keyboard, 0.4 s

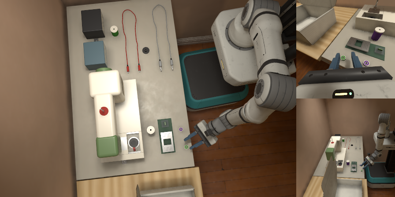R 200 1153 -7, -68 57 -46, -56 -1 83, 36. Camera 1968, 0 98 18, 100 0 0

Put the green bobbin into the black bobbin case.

> d2 f7 s8 q1
